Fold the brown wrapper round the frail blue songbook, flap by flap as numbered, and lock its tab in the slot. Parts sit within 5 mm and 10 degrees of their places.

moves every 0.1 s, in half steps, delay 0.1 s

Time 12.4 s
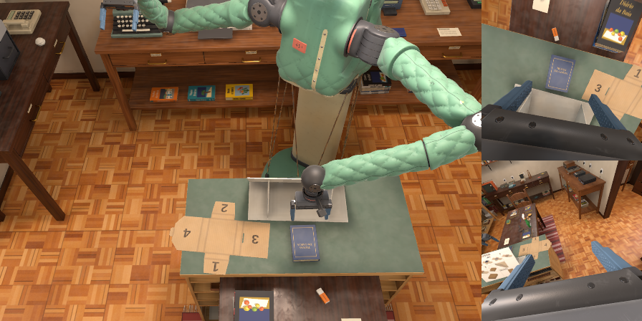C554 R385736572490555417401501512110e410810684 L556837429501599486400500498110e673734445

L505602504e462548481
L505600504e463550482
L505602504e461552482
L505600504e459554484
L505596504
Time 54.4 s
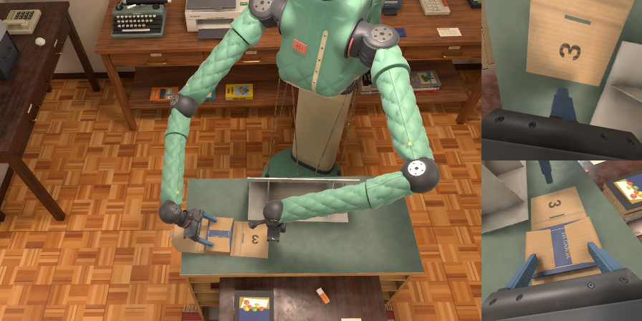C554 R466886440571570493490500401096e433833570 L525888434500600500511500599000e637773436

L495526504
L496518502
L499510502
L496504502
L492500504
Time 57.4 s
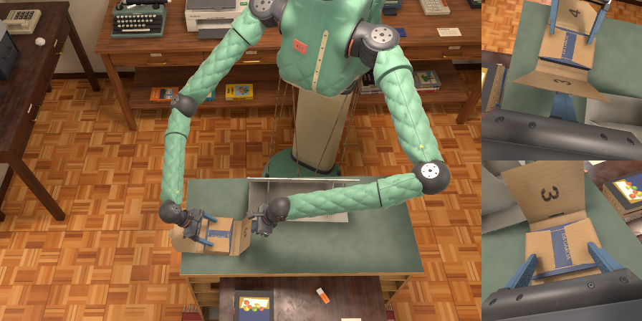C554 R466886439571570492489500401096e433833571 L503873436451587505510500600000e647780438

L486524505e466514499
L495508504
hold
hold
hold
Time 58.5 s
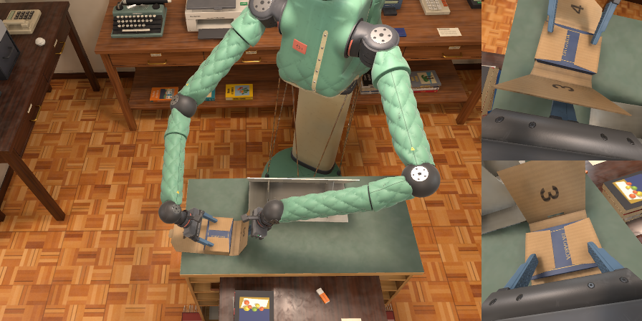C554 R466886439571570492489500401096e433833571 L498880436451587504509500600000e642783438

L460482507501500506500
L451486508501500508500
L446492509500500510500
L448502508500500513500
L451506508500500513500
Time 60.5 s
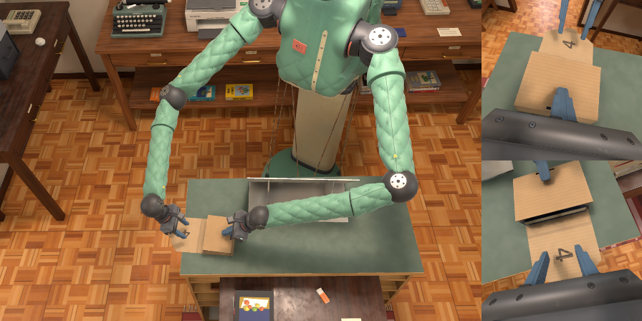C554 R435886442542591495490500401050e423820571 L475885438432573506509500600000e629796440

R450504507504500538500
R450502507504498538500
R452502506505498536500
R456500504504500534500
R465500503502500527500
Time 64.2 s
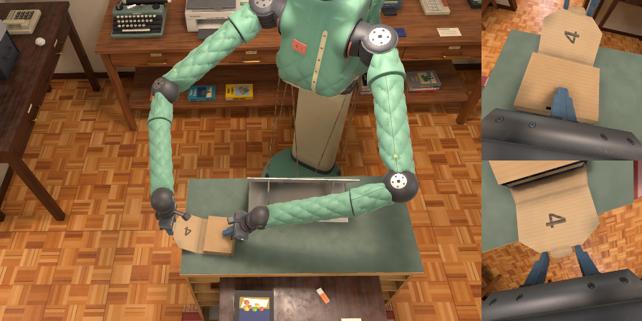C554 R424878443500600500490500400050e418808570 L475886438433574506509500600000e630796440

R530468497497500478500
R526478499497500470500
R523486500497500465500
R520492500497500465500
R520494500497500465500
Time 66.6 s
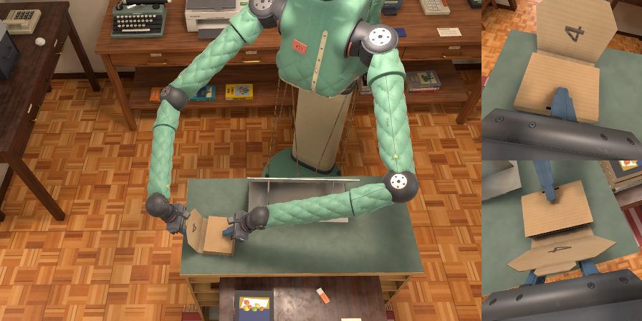C554 R444882441550587496491500400050e424821571 L475886438433574506509500600000e630796440

L506496502
L508498503
L508500503
L505504504
L502504504
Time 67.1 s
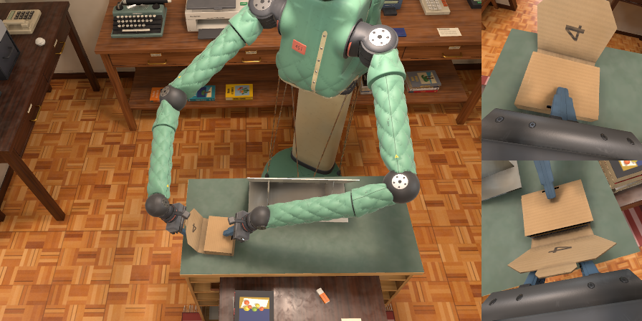C554 R444881441550587496491500400050e424821571 L476886438433574506509500600000e631796440

L502504504
hold
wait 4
R507498500
R517500501
R528506499
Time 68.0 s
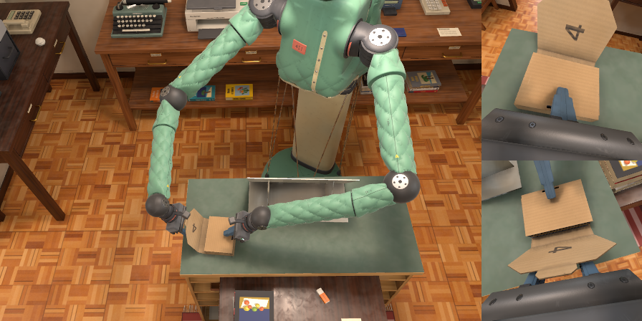C554 R445882441550587496491500400050e424821571 L477886438433574506509500600000e631796440

R536508500 L502504504
R542508497499500494500
R542504497499500492500
R545502497499500489500
R544498498499500489500
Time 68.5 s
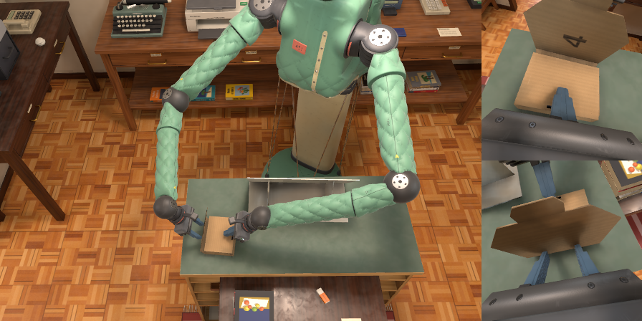C554 R452884440552586495491500400050e426824570 L477886438433574506509500600000e631796440

R541494499500500487500
R536490500498500486500
R533488500497500488500
R530486500499500489500
R523488500499500489500 L504500505501500506500
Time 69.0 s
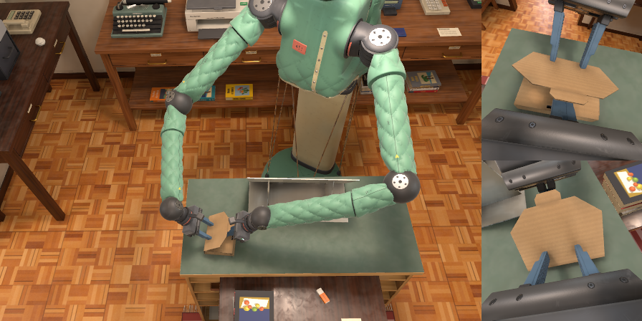C554 R463883440561579494490500400050e429828570 L477886438433574506509500600000e631796440

R516494499499500489500 L513492503501500511500
R513500500500500487500 L548484499
R512506501500500487500 L582476495e566482500
R510510503498500486500 L592476495497500490500
R508512503498500486500 L577480498497500478500
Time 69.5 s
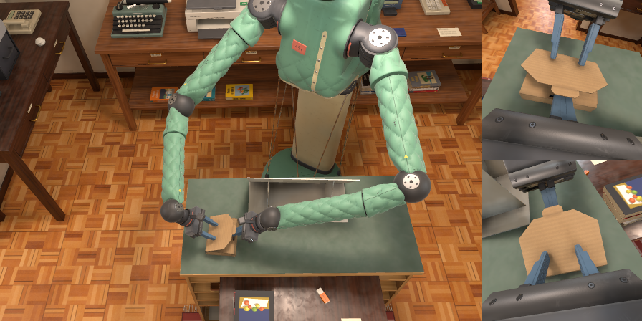C554 R468882439570571494491501400050e431831570 L486884437429570507509500600000e642795441

R502514504499500489500 L544486501497500470500
R498512503499500492500 L514492501497502468500
R498508503499500494500 L499496504497502465500
R499502502500500497500 L496496505497500465500
L495496504497500465500e420470489
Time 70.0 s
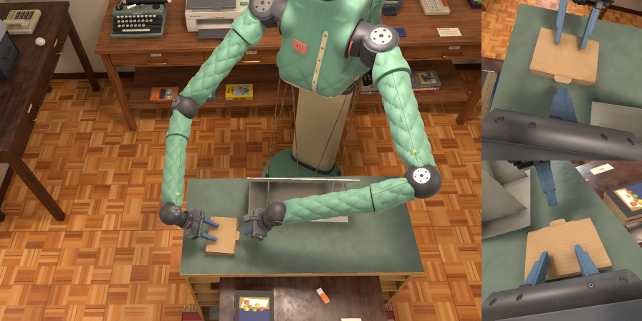C554 R468885439576565493491500400050e434834570 L497881436448585505510500600000e643785439

L496498502497500465500
L493498502497500465500
R502502504 L494500505496500466500
L494500505496500466500
L493498502496500466500
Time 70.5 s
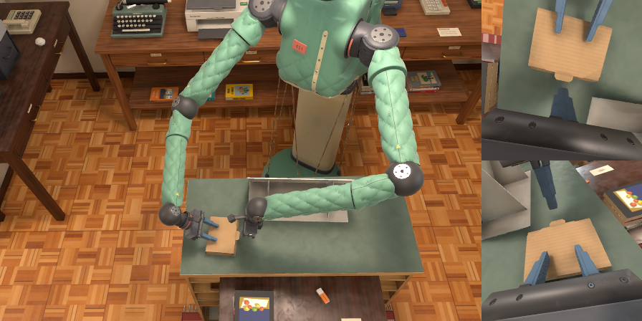C554 R468885439576564493491500400050e434834569 L496881437477597502509500600000e625777437

L493498502497500470500
L496498502498500476500
L499496502498500486500
hold
hold
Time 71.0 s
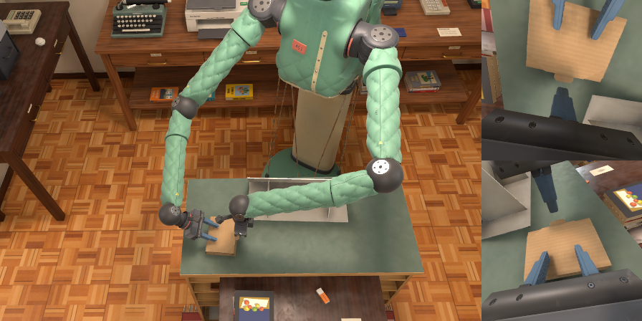C554 R468885439577564493491500400050e434834569 L494882437500600500509500600000e610774437

hold
hold
hold
L502498501
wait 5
L493500502500500510540
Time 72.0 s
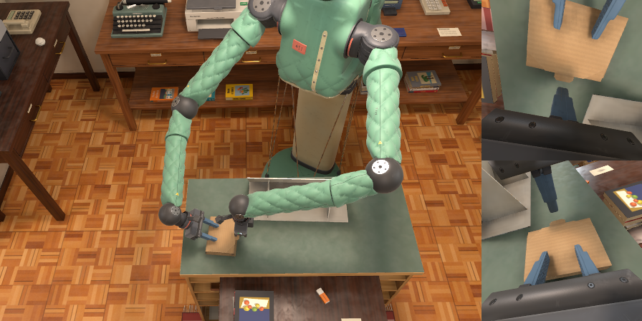C554 R468885439576564493491500400050e434834570 L494882436500600500509500600000e610774437

L485500503500500523540
L479502504503500532540
L474500505504500538540
L475502503504498538540e533538503
L472500504504500538540
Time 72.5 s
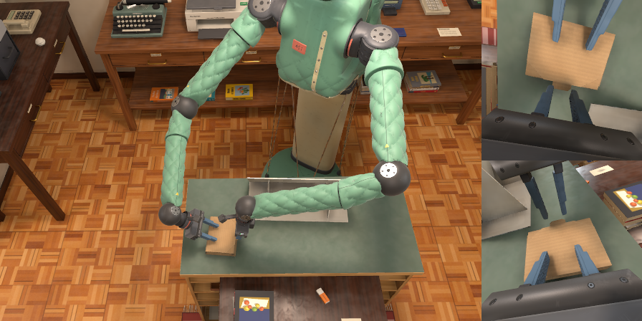C554 R468885439576564493491500400050e434834570 L490883437479598502509500600040e618778437

L474500505503500535540
L479498504503500530530
L489496501501500518500
L498498503
L499502504
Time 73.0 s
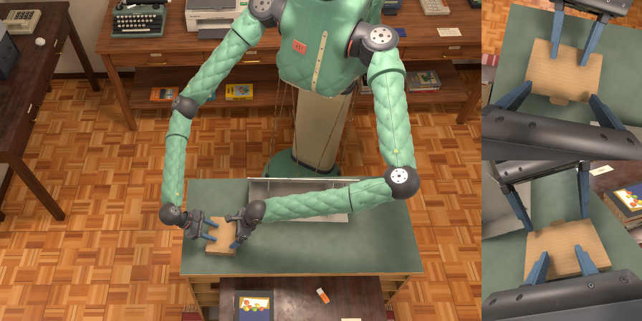C554 R468885439576564493491500400050e434835570 L484883437454589504509500600110e627785438

L499508504
L498512503
L499512502
L500510503
L500508503
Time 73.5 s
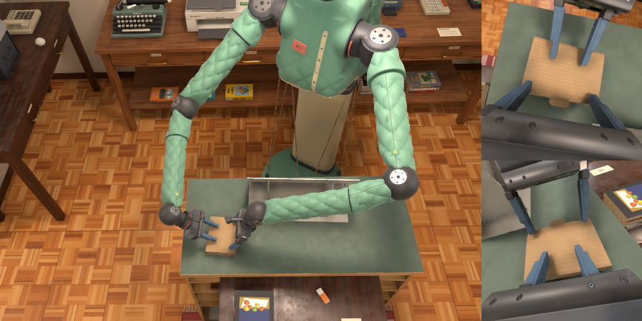C554 R468885439576564493491500400050e434835569 L484886437453588504509500600110e627787438

L500506503
L500508503
L503508502
L506508502
L509508502
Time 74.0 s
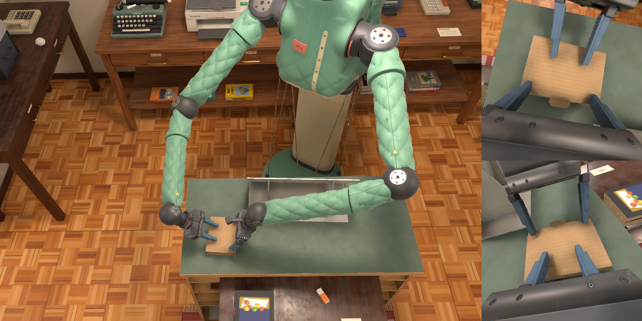C554 R468885439576564493491500400050e434834569 L484886437453588504509500600110e627788438

L510508503
L512508501
L512508501
hold
hold
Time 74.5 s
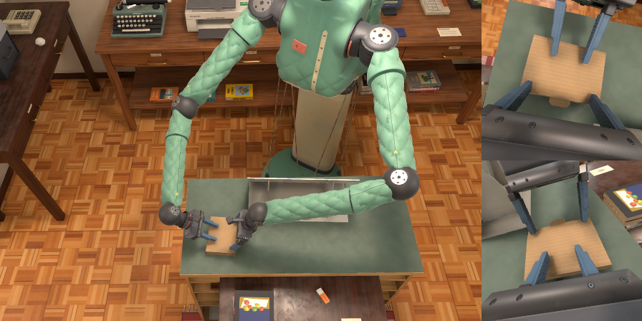C554 R468885439577564493491500400050e434834569 L485886437452588504509500600110e628788438

L506508502
hold
hold
hold
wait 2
L506508502
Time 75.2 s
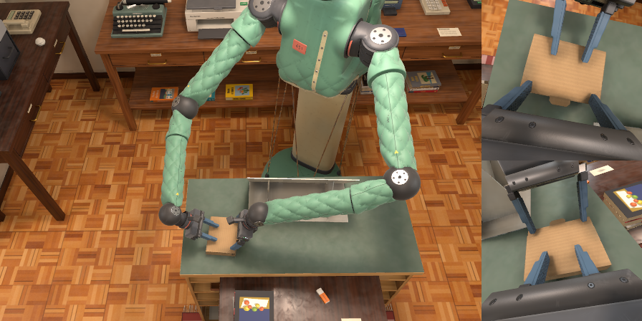C554 R468885439576564493491500400050e434834569 L485886437452588504509500600110e628788438

L507508500
L509508502
hold
L506504502
L504500501
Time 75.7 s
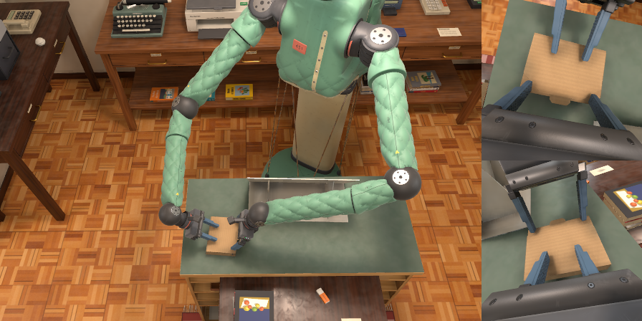C554 R468885439576564493491500400050e434834569 L486886437452588504509500600110e629788438

L503492502
L505486504498500496460
L512484501498500486460
L519486502498500473460
L523488503497500465460e445466496
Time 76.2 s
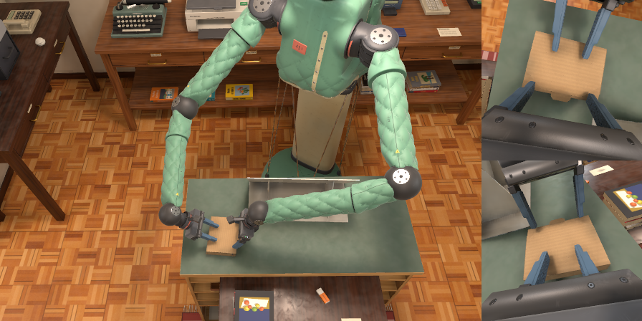C554 R468885439576564493491500400050e434835569 L488885437459591504509500600089e628786438

L524490501496500462460e437464497
L524490501496500462460
L526488499496500462460
L523488500497500468464
L520490500498500473500
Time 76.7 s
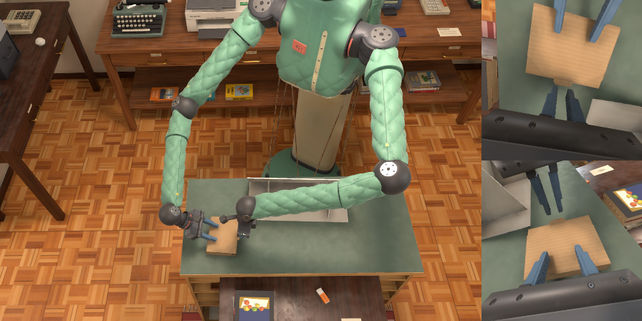C554 R468885439576564493491500400050e434834569 L494882436490600501509500600007e617776437

L513492500498500483500
hold
hold
hold
hold
hold
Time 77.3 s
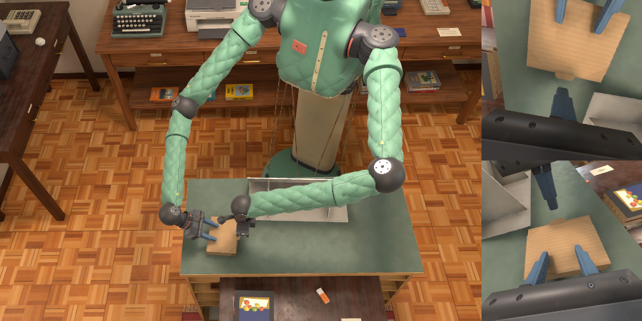C554 R468885439576564493491500400050e434835570 L496882436500600500509500600000e612773437

hold
L495504504
L489510504
L485516503
L485520503
L489522504
L495520504
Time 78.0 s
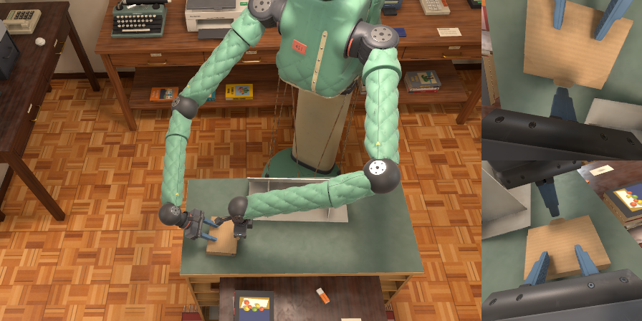C554 R468885439576564493491500400050e434834570 L493885437500600500509500600000e608775438

R503500502 L499516502
R503496502 L500516500
R503494502
R504492501 L502500501
R506490502 L502490501
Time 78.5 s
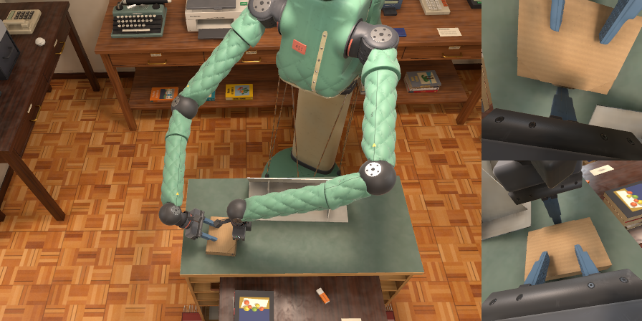C554 R468885439576564493491500400050e434834570 L492890437500600500509500600000e606778439

R506490502 L502486504
R505492504 L502486504
R503494502 L502488501
L502488501
L502490501
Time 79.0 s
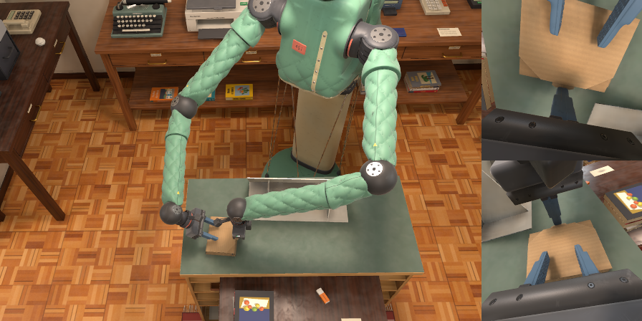C554 R469884439576564493491500400050e434834570 L492888437500600500509500600000e607777438

hold
hold
L500496503
hold
hold
hold
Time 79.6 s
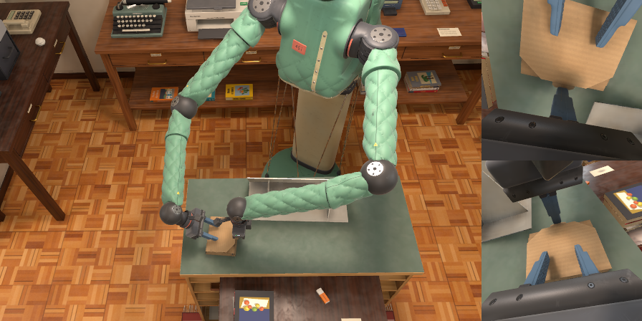C554 R469884439576564493491500400050e434834570 L492887437500600500509500600000e607777438

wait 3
R502502501
R502506501
R500508503 L497500500
R500504503 L493504502
L495512504
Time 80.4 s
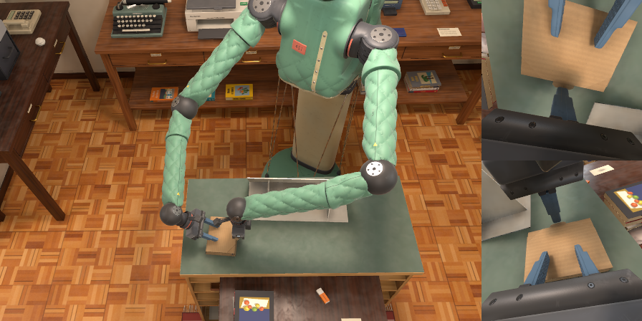C554 R469885439576564493491500400050e434835570 L492887437500600500509500600000e607777438

R503502502 L498518503
R503500502 L502518501
R503496502 L500512500
R502494501 L500504500
R502490501 L500496503
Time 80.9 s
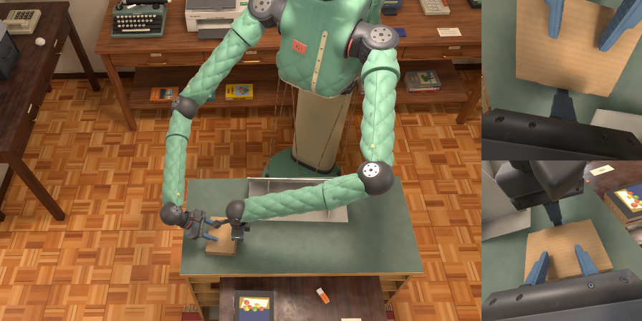C554 R469885439576564493491500400050e434835570 L491891437500600500509500600000e605779439

R500488503 L500488503
R502490504 L500484503
R502492504 L500482503
L500482503
L502482501
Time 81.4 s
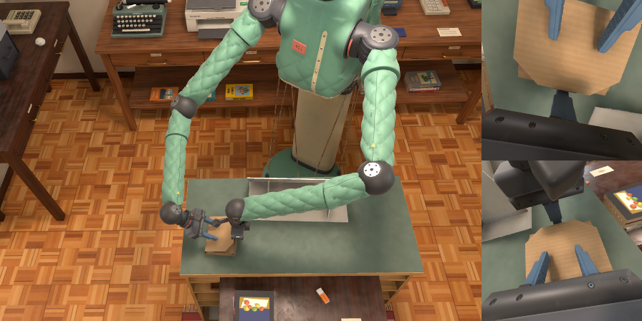C554 R469883439576564493490500400050e434834570 L491889437500600500509500600000e606778439

R502498501 L502486501
L500490503
hold
hold
hold
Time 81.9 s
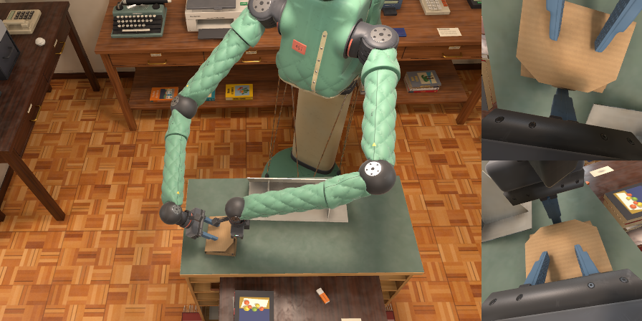C554 R469883439576564493491500400050e434834570 L491887437500600500509500600000e606777438

hold
hold
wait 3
L497496500
L494496501
L492498504
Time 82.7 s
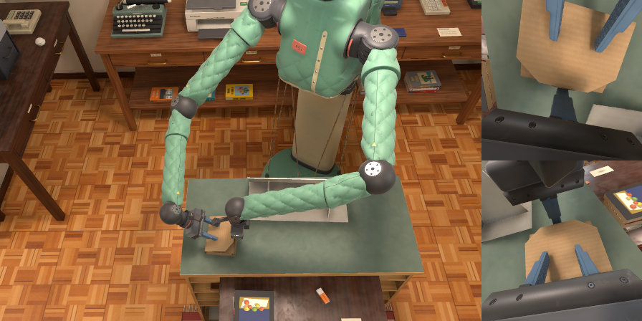C554 R469883439576564493491500400050e434834570 L491887437500600500509500600000e606777438

L492498504
L495500504e475510506
L499504502
L502506501
L502506501
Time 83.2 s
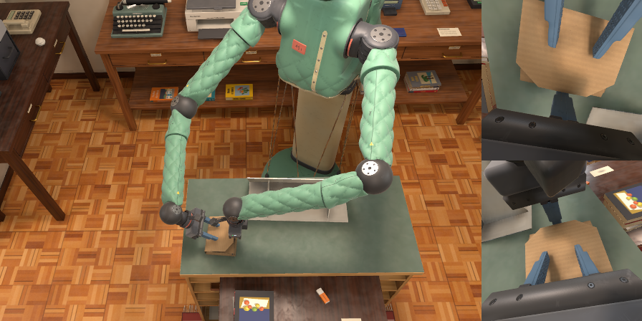C554 R469883439576564493491500400050e434834570 L489887437500600500509500600000e604777439

L504504501
L507506500
L509506502
L510504500
L509504502
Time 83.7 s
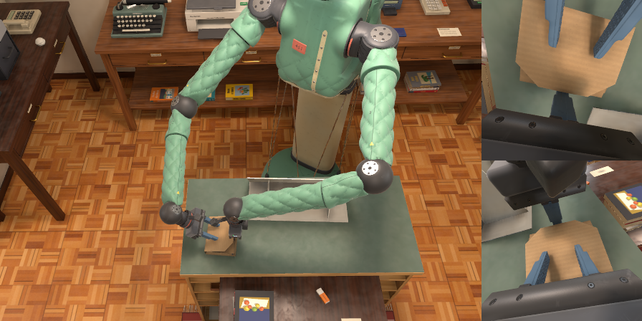C554 R469883439576564493491500400050e434834570 L489888437499600500509500600000e604777439

L509502502
L506496502
L504492501
hold
hold
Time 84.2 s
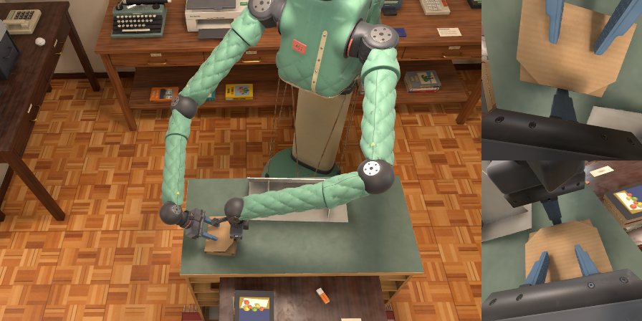C554 R469883439576564493491500400050e434834570 L490887437500600500509500600000e605777439

hold
hold
hold
hold
hold
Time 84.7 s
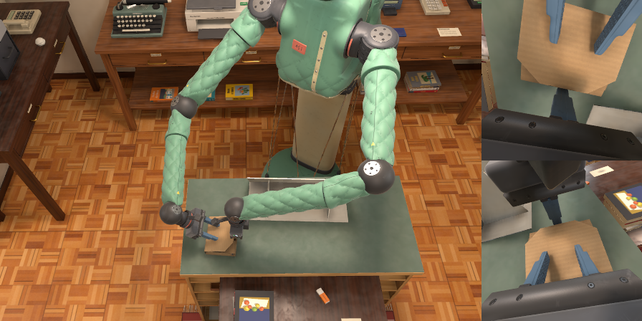C554 R469883439576564493491500400050e434834570 L490887437500600500509500600000e605777439

L500496503
hold
hold
hold
hold
R503498502 L499496502
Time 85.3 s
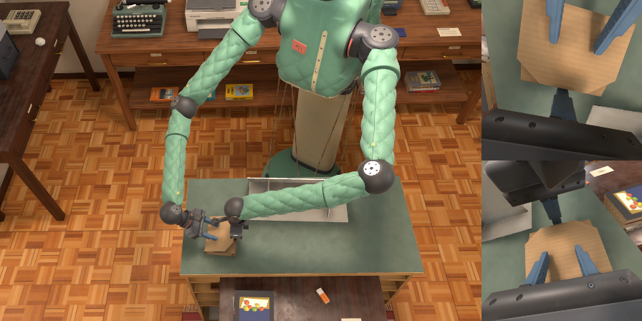C554 R469883439576564493491500400050e434834570 L490887437500600500509500600000e605777439

R504498501
R504500501 L498498503
R504500501
R503500502
L502498501
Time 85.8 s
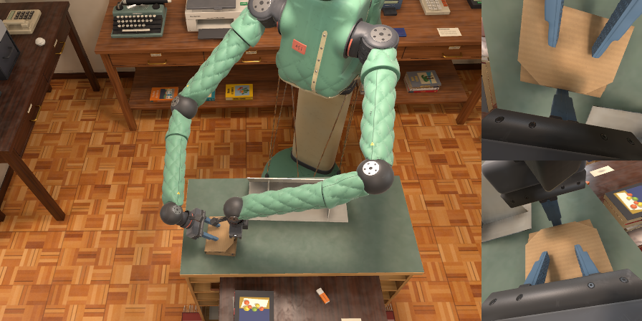C554 R470884439576564493491500400050e434834570 L489887437500600500509500600000e604777439

R503498502
R503498502
R503500502
R502500501
R502502501
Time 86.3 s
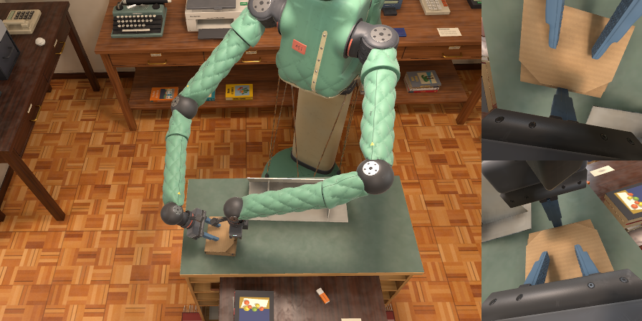C554 R470884439576564493491500400050e434834570 L489887437500600500509500600000e604777439

R502502501
R503504502 L503496502
R503504502 L509490502
L513484500
L514478498
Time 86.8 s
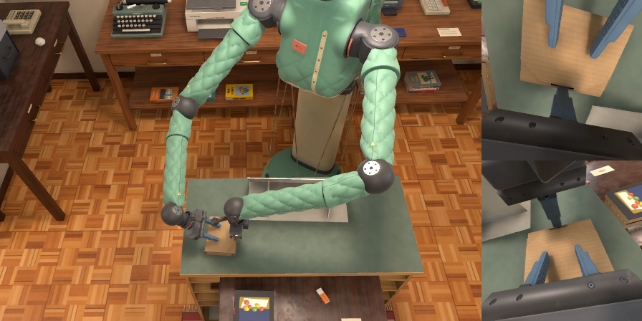C554 R470885439576564493491500400050e435835570 L490886437500600500509500600000e605776439

L513478500
L510482500
hold
hold
hold
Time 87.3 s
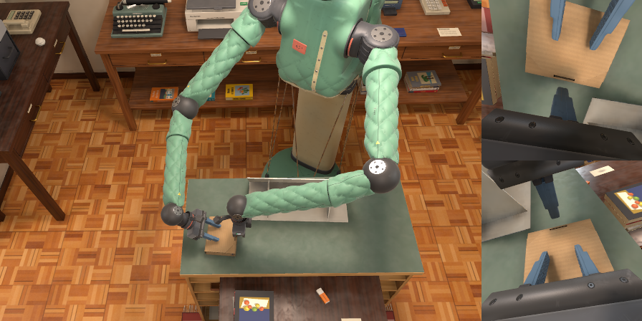C554 R470885439576564493491500400050e435835569 L492883437500600500509500600000e608774438

hold
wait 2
R502500504 L502492494499500504540
R502496504 L502484481500500510540
R503490502 L505474461503500520540
R503486502 L507466442503500525540
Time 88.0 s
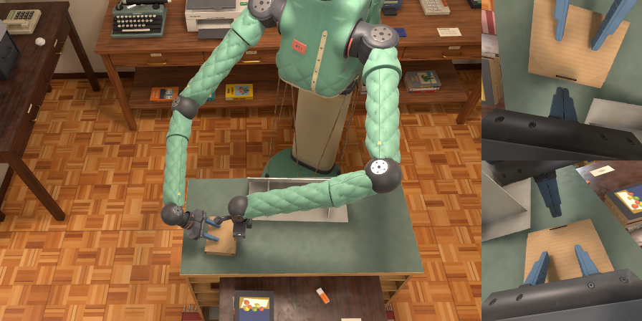C554 R470885439576564493491500400050e435835570 L492882435498600500509501600000e611774437

L506468424503500530540
L500472412503500532540e540526500
L496482404503500532539
L493486401503500530500
L493490414502500527500
